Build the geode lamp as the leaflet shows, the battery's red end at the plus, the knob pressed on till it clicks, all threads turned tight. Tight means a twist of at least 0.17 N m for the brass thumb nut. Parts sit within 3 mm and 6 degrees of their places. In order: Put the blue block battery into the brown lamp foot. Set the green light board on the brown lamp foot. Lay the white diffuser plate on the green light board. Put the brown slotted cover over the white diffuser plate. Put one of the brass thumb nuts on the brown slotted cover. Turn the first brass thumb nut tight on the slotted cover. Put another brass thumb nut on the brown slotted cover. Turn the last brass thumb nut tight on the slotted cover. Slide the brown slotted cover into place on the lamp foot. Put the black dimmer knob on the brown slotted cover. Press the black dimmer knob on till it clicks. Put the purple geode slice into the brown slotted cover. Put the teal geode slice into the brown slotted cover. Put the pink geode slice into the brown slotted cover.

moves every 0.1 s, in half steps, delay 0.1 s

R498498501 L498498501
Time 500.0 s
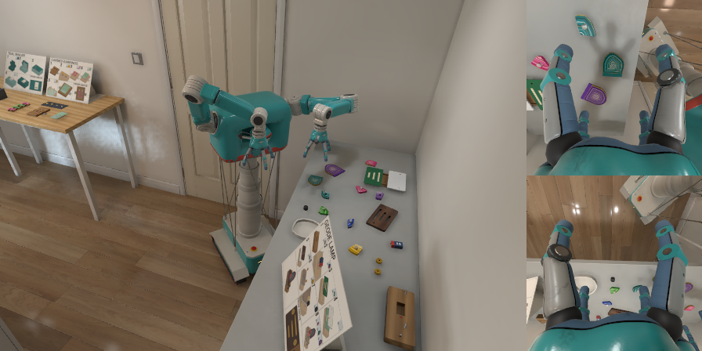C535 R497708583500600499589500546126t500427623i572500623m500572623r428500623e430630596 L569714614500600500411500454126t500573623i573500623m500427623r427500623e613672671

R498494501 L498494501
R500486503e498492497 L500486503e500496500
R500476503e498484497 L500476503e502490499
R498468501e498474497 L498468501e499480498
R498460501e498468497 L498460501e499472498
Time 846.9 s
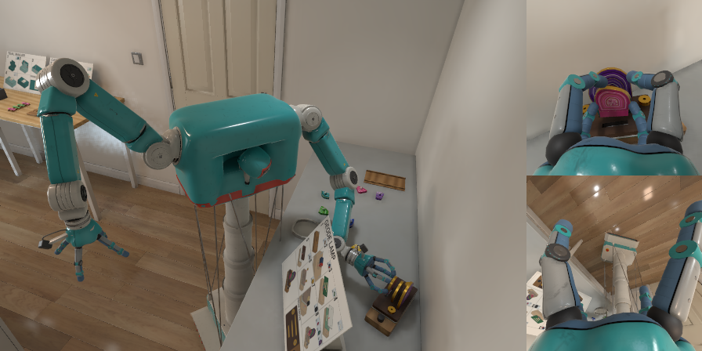C535 R384682413501600500504500600126t500427623i596500609m500572623r405500610e375575461 L612733439573497431441445440062t500531621i521500620m500455623r458500623e586701539

hold
hold
hold
hold
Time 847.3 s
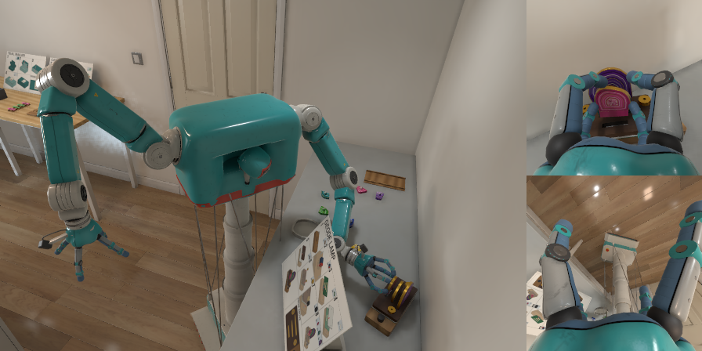C535 R384682413501600500504500600126t500427623i596500609m500572623r405500610e375575461 L612733439573497431441445440062t500531621i521500620m500455623r458500623e586701539

hold
hold
hold
hold
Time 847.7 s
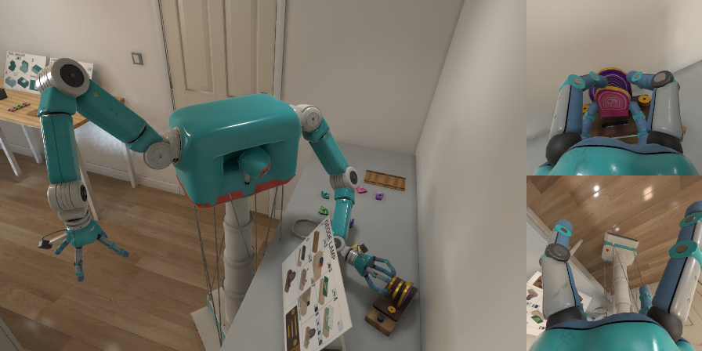C535 R384682413501600500504500600126t500427623i596500609m500572623r405500610e375575461 L612733439573497431441445440062t500531621i521500620m500455623r458500623e586701539

hold
hold
hold
hold
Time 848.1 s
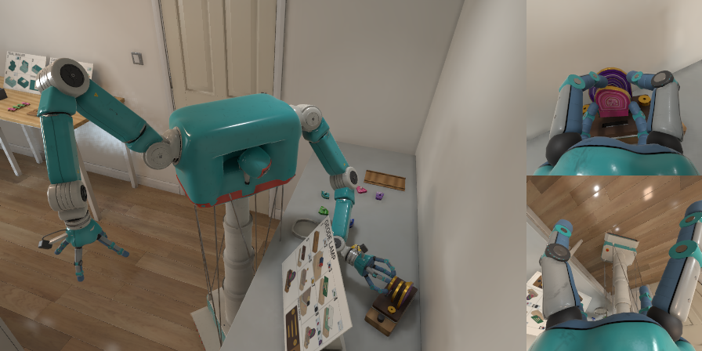C535 R384682413501600500504500600126t500427623i596500609m500572623r405500610e375575461 L612733439573497431441445440062t500531621i521500620m500455623r458500623e586701539

hold
hold
hold
hold
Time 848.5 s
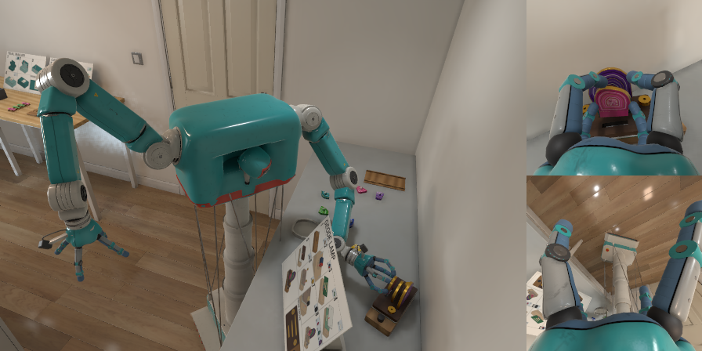C535 R384682413501600500504500600126t500427623i596500609m500572623r405500610e375575461 L612733439573497431441445440062t500531621i521500620m500455623r458500623e586701539

hold
hold
hold
hold
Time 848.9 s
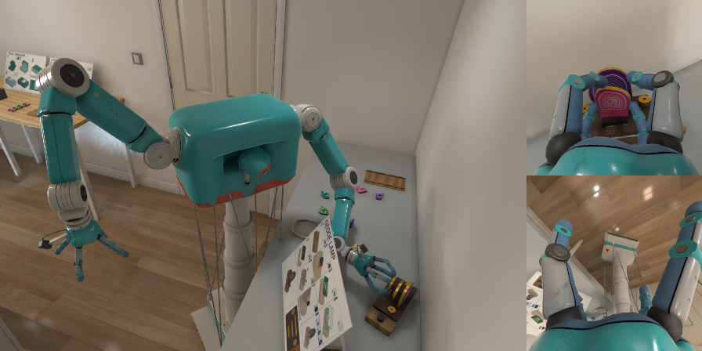C535 R384682413501600500504500600126t500427623i596500609m500572623r405500610e375575461 L612733439573497431441445440062t500531621i521500620m500455623r458500623e586701539

hold
hold
hold
hold
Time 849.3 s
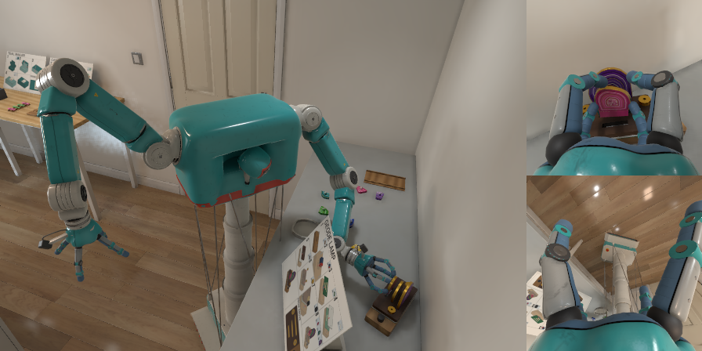C535 R384682413501600500504500600126t500427623i596500609m500572623r405500610e375575461 L612733439573497431441445440062t500531621i521500620m500455623r458500623e586701539

hold
hold
hold
hold
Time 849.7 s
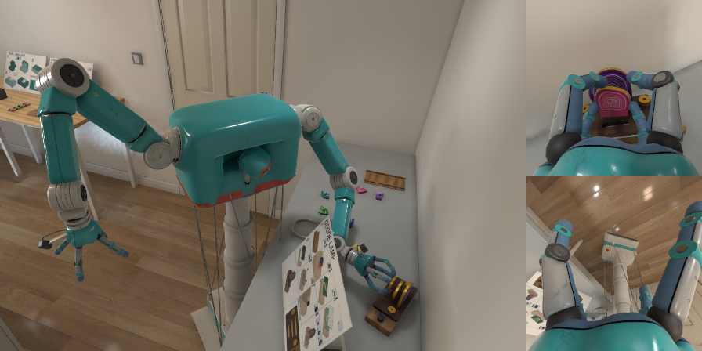C535 R384682413501600500504500600126t500427623i596500609m500572623r405500610e375575461 L612733439573497431441445440062t500531621i521500620m500455623r458500623e586701539

hold
hold
hold
L503500501507498506500
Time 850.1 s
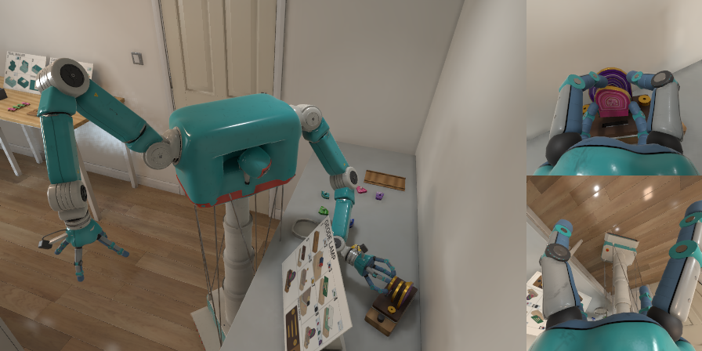C535 R384682413501600500504500600126t500427623i596500609m500572623r405500610e375575461 L612733439573497431441445440062t500531621i521500620m500455623r458500623e586701539

L505502502511498511500
L505504502511498511500
L503506501511498511500
L503506501511498511500
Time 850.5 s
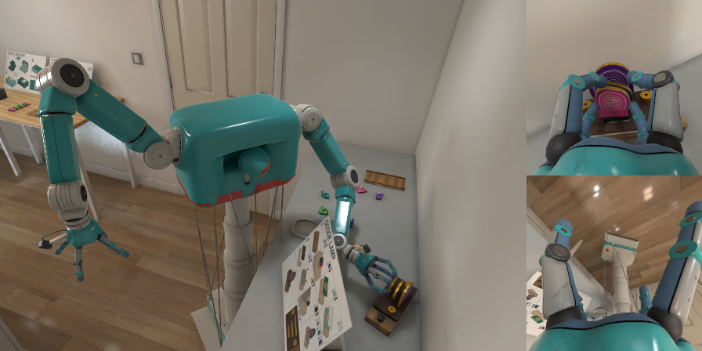C535 R384682413501600500504500600126t500427623i596500609m500572623r405500610e375575461 L613734439573507433446446436062t500531621i521500620m500455623r458500623e587700540

L503506501508498508500
L501508502
L500508500501500502500
L498506501
